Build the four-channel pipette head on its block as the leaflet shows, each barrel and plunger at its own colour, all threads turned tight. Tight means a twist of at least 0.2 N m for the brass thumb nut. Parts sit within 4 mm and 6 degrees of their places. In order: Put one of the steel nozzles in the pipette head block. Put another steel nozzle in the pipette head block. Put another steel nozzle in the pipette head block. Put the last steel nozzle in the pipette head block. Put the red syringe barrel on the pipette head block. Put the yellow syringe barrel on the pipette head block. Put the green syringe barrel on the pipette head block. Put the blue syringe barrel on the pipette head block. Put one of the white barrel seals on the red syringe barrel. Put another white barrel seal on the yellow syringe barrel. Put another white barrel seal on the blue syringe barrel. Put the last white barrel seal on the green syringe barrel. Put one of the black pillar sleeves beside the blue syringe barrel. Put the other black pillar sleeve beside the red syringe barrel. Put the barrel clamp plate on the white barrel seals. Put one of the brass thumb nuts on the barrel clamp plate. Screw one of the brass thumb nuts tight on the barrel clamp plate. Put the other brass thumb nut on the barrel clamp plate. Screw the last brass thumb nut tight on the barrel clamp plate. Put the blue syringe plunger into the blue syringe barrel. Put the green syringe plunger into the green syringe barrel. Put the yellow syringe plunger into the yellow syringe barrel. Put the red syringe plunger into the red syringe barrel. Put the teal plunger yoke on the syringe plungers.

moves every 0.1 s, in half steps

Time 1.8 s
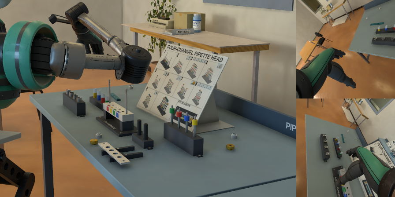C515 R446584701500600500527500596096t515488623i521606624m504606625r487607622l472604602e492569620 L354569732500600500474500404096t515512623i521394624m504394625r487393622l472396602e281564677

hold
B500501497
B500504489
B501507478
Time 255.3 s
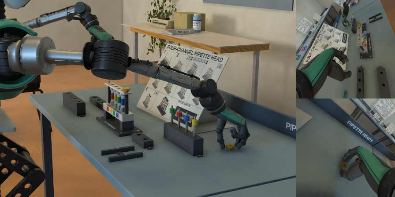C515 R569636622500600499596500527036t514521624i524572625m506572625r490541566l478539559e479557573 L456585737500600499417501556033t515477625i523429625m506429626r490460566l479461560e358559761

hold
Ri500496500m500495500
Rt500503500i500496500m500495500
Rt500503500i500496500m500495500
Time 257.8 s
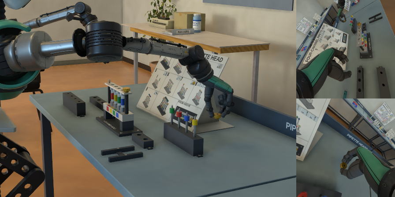C515 R558611632500600499594500534020t515527624i524561625m506562626r490541561l479540555e475544565 L456585737500600499417501556033t515477625i523429625m506429626r490460566l479461560e358559761

R414470567500482500500
R410474570501482503500e492478494
R412476571501482503500e496476505
R410478570499482502500
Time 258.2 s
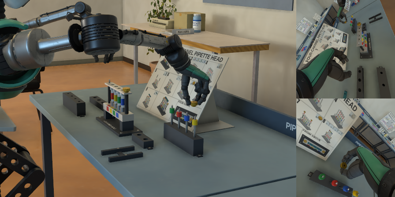C515 R539604646500600499589500546020t515527624i524561625m506562626r490541561l479540555e473539563 L456584737501600499417501556033t515477625i523429625m506429626r490460566l479461560e358559761

R410480570499482502500
R412472571500484500500
R412476571500484500500e503480526
R412476571500482500500e502474532
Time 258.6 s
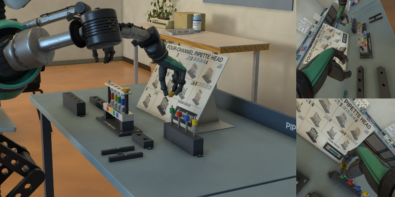C515 R521600661501600499583500556020t515527624i524561625m506562626r490541561l479540555e473535567 L456585737500600499417501556033t515477625i523429625m506429626r490460566l479461560e358559761

R410476570501482503500e502474537
R411478568501482503500e502476541
R413476569500482500500
R412476571500482500500
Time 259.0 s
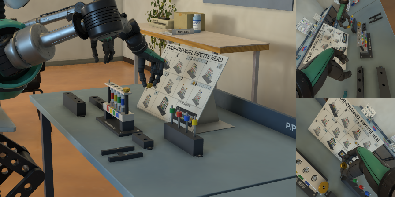C515 R502595675501600499575500567020t515527624i524561625m506562626r490541561l479540555e474530575 L456585737500600499417501556033t515477625i523429625m506429626r490460566l479461560e358559761

R410476570500482500500
R410478570499482502500e498478555
R412476571500484500500e494476562
R412476571502484501500e492478563
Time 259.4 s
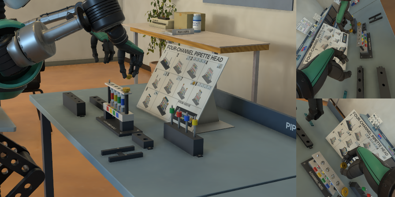C515 R484590690501600499566500575020t515527624i524561625m506562626r490541561l479540555e473526587 L456585737500600499417501556033t515477625i523429625m506429626r490460566l479461560e358559761

R416480568502484501500e489482564
R427494558500484500500e491490560
R442510545500488500500e493498550
R468522524
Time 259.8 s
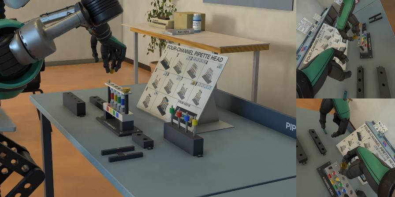C515 R468589703501600499557500582020t515527624i524561625m506562626r490541561l479540555e471523600 L456584738501600499417501556033t515477625i523429625m506429626r490460566l479461560e358559761

R488528507
R498518499
hold
R500500500500498500500
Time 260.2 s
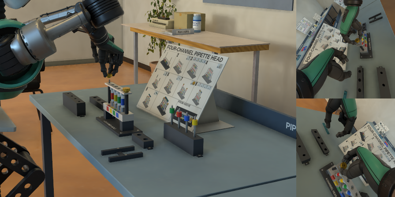C515 R466593703500600500557500582020t515527624i524561625m506562626r490541561l479540555e471525601 L456585737500600499417501556033t515477625i523429625m506429626r490460566l479461560e358559761

hold
hold
hold
hold
Rt499504499m500497498
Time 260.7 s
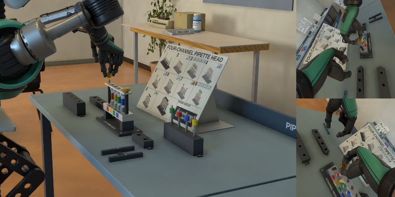C515 R466593704500600500556500583020t515527624i524561625m506562626r490541561l479540555e472525601 L456585737500600499417501556033t515477625i523429625m506429626r490460566l479461560e358559761

hold
hold
R502500501498500499500
R502502501497500496500
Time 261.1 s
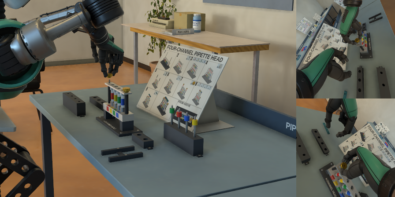C515 R467593704501600499556501583020t514526624i524561625m506562625r490541561l479540555e471525602 L456585737500600499417501556033t515477625i523429625m506429626r490460566l479461560e358559761

R502506501
R502508501499500497500
R502510501
R500510500
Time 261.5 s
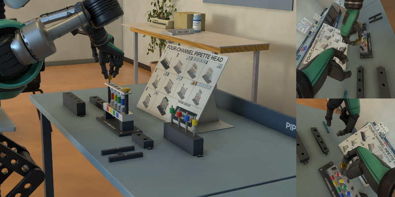C515 R467595704502600498556500583020t514526624i524561625m506562625r490541561l479540555e471525603 L456585737500600499417501556033t515477625i523429625m506429626r490460566l479461560e358559761

R500506500
Rt501505499i500499500
R500500500
hold
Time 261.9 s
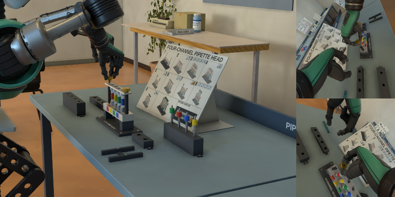C515 R467595704502600498556500583020t515526624i524561625m506562625r490541561l479540555e472525603 L456585737500600499417501556033t515477625i523429625m506429626r490460566l479461560e358559761

hold
R500504500
R500510500
hold
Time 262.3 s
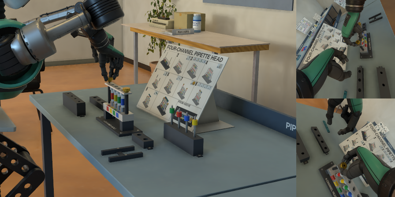C515 R467597704502600498556500583020t515526624i524561625m506562625r490541561l479540555e472526603 L456585737500600499417501556033t515477625i523429625m506429626r490460566l479461560e358559761

hold
R500498500
hold
Rt500504500m500498500 Lt500502500i500498500m500499500
Rt500501500i500499500m500499500
Rt500499500i500501500m500501500
Ri500502500m500502500
Rt500498500i500503500m500502500
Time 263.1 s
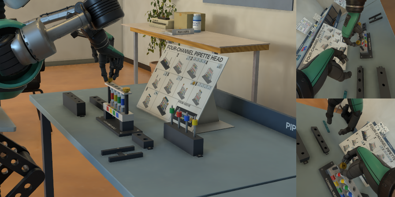C515 R467597704502600498556500583023t515524625i524562626m506563625r490541561l479540555e472526603 L456585737500600499417501556037t515479625i523427625m506428626r490460566l479461560e358559761

Rt500498500i500503500m500503500
Rt500495500i500507500m500507500r500500501l500500501
Ri500509500m500508500r500500502l500499502
Rt500498500r500499503l500498503
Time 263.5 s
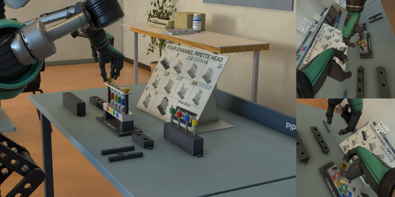C515 R467597704502600498556500583035t515520625i524571626m506571625r490541562l478540556e472526603 L456585737500600499417501556037t515479625i523427625m506428626r490460566l479461560e358559761

Rm500503500r500499503
Rr500500502l500500502
Rr500500502
R500496500l501500501 L499500497
R500480500 L503500484500494500500
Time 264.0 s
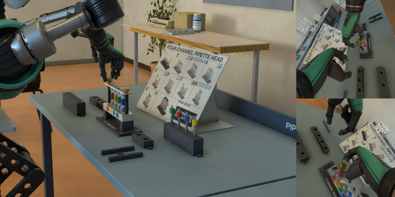C515 R467596704502600498556500583037t515520625i524573626m506572625r490540566l479539559e472526603 L456585737500600499417501555037t515479625i523427625m506428626r490460566l479461560e358559761

R502460496e490478493 L509500467500486500500
R510448480500496500500e494478471 L517500446500476500500
R519448460500492500500 L520500432500470500500
R534468434500486500500 L522502422502466501500
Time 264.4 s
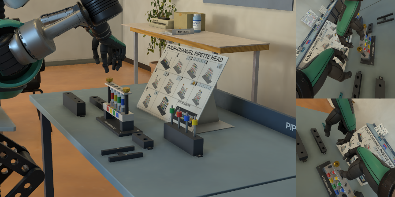C515 R470587699503600498553500585037t515520625i524573626m506572625r490540566l479539559e471523597 L460585726500600499408500539037t515479625i523427625m506428626r490460566l479461560e361559761

R546488415499480502500 L524502418502464501500
R552498407501478503500e507530390 L526502419500462500500
R552498407501478503500e498532390 L523504425500464500500
R550498406501480503500e492538398 L519514438500470500500
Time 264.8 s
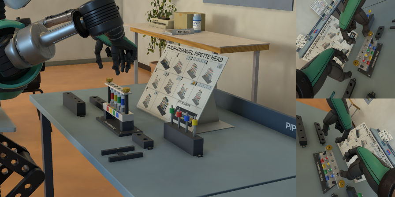C515 R481586680502600499539500592037t515520625i524573626m506572625r490540566l479539559e473528575 L465586710500600500401500515037t515479625i523427625m506428626r490460566l479461560e372558760

R549498408499480502500e486540404 L514524453501478498500
R549498408499478502500e480540413 L507536472498488499500
R550498406499478502500e477542420 L501544489e503510499
R552498407500478500500e471538426 L500540500
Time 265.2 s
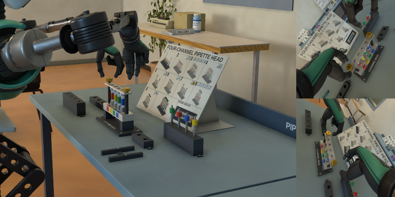C515 R491586660500600499525500597037t515520625i524573626m506572625r490540566l479539559e469537556 L467594704500600499400500507037t515479625i523427625m506428626r490460566l479461560e377560759

R551498409500478500500 L499530502
R549498413499480502500 L500518500
R547498418499480502500
R537498433500484500500 L500500500
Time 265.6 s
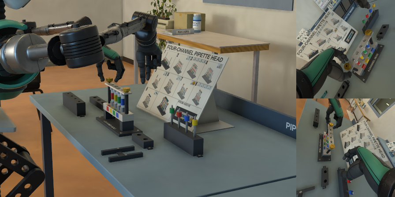C515 R502586642499600500511500599037t515520625i524573626m506572625r490540566l479539559e464544545 L467597704500600499400500507037t515479625i523427625m506428626r490460566l479461560e376561759

R525498454500488500500
R513498477
R504500493
hold
R500500500
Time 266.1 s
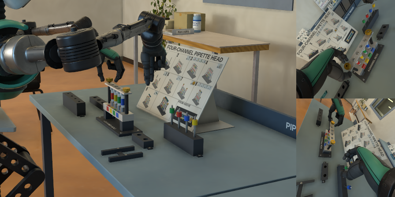C515 R504586638499600500507500600037t515520625i524573626m506572625r490540566l479539559e462546542 L467597705500600499400500507037t515479625i523427625m506428626r490460566l479461560e376561759

hold
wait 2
L498498499503500499500t500493500i500506500m500507500
L499496497t500488500i500511500m500511500
L499496497t500493499i500503500m500504499
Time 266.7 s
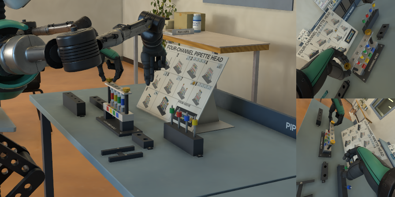C515 R504586638499600500507500600037t515520625i524573626m506572625r490540566l479539559e462546542 L467597704500600501400500507022t515472625i523434626m506436626r490460566l479461560e376561759

L499496497500506500500t502481494i499509497m500509496r500499498l500500498
L499496497500524500500t504469487i498515495m500514493r500500497
L501496498500548500500t505462481i498519493m499518491l501500497
L501496498500574500500t505463483r500500497
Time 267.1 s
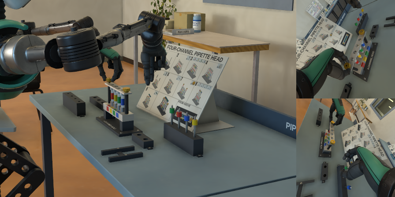C515 R504586638499600500507501600037t515520625i524573626m506572625r490540566l479539559e462546542 L466597704500600501405500531016t515468624i524436625m505437624r491460563l479461557e375561759

L501496498500594500500t504463482m499517492r500500497l501500498
L501496498498602499500l500500498
L501496498498604499500t504465483i497517494m501516493r500500497l500500498
L502496496501604498500t503467485i497516495m501515494l500500498e562510477
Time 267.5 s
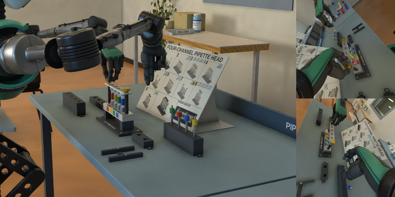C515 R504586638499600499507501600037t515520625i524573626m506572625r490540566l479539559e462546542 L467597705501600500449500586016t516468624i524436625m506437625r491460559l479460554e380565758

L500496496501606498500t503469486i497515495m500514494r499499497l500499498
L499496497500606500500t502472488i497513495m499513494l500499498
L499498497502606501500t501475490i498512496m500511495l500499498e585496453
L499498497502604501500t501477491i498511496m501510495r500499499
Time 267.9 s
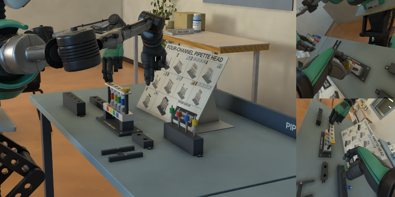C515 R504586638499600499507501600037t515520625i524573626m506572625r490540566l479539559e462546542 L467597704502600499521500598017t516468624i524436625m505437625r490459557l478459552e395566750

L499496497502604501500t500478492i499510497m501510496l500499499e578478445
L497498496504606502500m500510496r500498499l500499499e571454446
L496498498504606502500t501476491e562430446
L496496498504606502500e549410446
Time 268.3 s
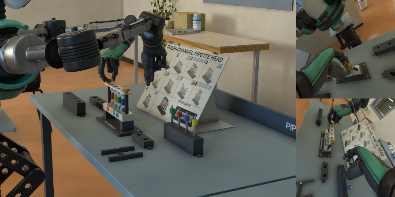C515 R504586638499600499507501600037t515520625i524573626m506572625r490540566l479539559e462546542 L467597704501600498582500557017t516469624i524436625m506437625r490457556l478458551e410557740

L497496501504602500500t501474490i498511496m500511495e535400446
L496498503504586502500t501473489i498512496m500512495e525412450
L496496505504564502500e515434460
L496496505502536501500t501472489
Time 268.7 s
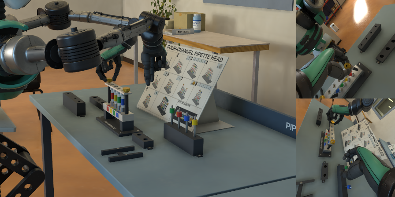C515 R504586637499600500508500600037t515520625i524573626m506572625r490540566l479539559e462546542 L467597703501600499600499508017t515469624i524437625m507437625r490457556l478458551e416540730

L496496505502514501500
hold
Lt502473489i498511496
Lt502480493i498508498m499509496
L498498504t501493498i499502499m500503499
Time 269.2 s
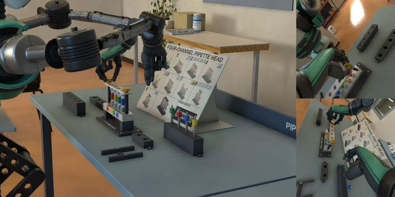C515 R504586638499600500507500600037t515520625i524573626m506572625r490540566l479539559e462546542 L467597704500600499600500502017t514469624i524437625m506437625r490457556l478458551e416539729

Lt500501500i500499500m500499500
L498498504503498499500t500501500i500499500
L498498504503494499500t500501500i500498500m500498500
L499500502500476500500t501501500i500497500m500498500
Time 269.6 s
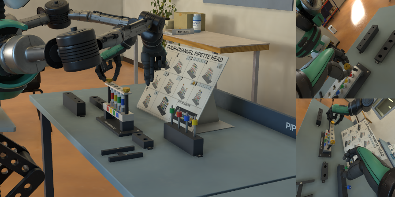C515 R504586638499600500507500600037t515520625i524573626m506572625r490540566l479539559e462546542 L467596704501600500600499505023t513472624i524435625m506434625r490457556l478458551e416539729

L499500502500452500500t501506500i500494500m500495500r500501501l500501501
L499500502500422500500t501507500m500494500r500503503e476502531
L500500500499400497500t501505500m500496500r500502506l501502505
L498498499498388499500t501501500l501501503e446500560
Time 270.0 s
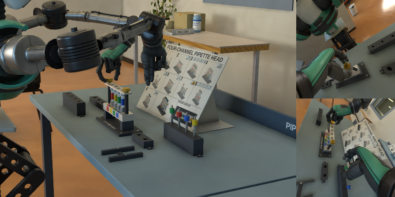C515 R504586638499600500507500600037t515520625i524573626m506572625r490540566l479539559e462546542 L467597704501600500580499560034t515478624i524430625m506429625r490460561l478460554e411540735

L497498501498386499500r500500503l501502504
L497498501498386499500i500499501r500500502l501502503e422488564
L498500499498386499500r500500502
L498498499498386499500r500500502l500500502e407478550
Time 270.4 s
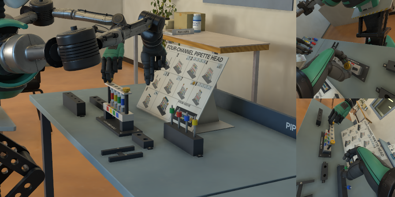C515 R504585638499600500507500600037t515520625i524573626m506572625r490540566l479539559e462545542 L467597704500600501510499599034t515478624i524429626m506429625r490460564l479462558e396539748

L497500501499386497500r500500502
L498498499499386497500r500500502e408462529
L498496499499390497500l500499501
L498498499499400497500e442432492
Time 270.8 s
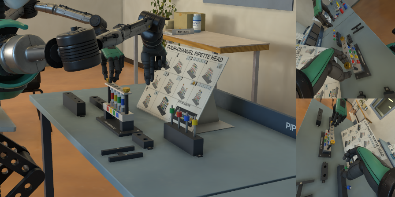C515 R504585638499600500507500600037t515520625i524573626m506572625r490540566l479539559e462546542 L467597704500600501436500577034t515478624i524429626m506429625r490460566l479461559e379531753

L499500497499410497500
L499498497501418498500
L498498499500430500500
L499498502500438500500e503428444
